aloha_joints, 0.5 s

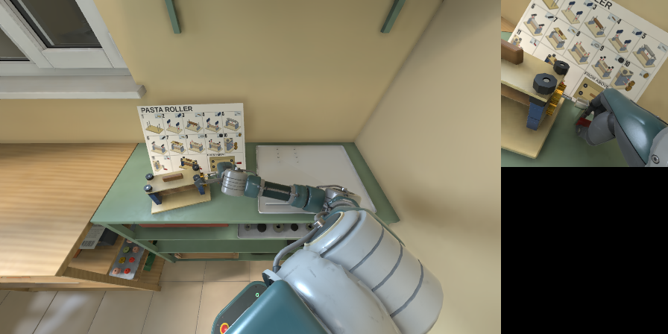R joints 11 45 -31 120 2 -74 77, 513 -214 36, 26 9 -96, 86 -47 19, 5, tips 15 32 124, 16 59 125, 7 45 63, -10 43 56, -22 42 51. Torso joints 722. Base. Head -39 50. Camera 112 -53 619, 50 -40 -77, -63 -78 0
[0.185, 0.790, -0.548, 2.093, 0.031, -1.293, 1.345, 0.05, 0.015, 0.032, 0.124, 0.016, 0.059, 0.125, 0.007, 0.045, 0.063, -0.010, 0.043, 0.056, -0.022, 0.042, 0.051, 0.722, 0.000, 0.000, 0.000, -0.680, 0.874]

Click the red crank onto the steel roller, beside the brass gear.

[0.210, 0.759, -0.563, 2.083, 0.021, -1.315, 1.335, 0.00, 0.018, 0.054, 0.116, 0.020, 0.036, 0.116, 0.007, 0.045, 0.063, -0.010, 0.044, 0.055, -0.021, 0.041, 0.051, 0.722, 0.000, 0.000, 0.000, -0.679, 0.874]
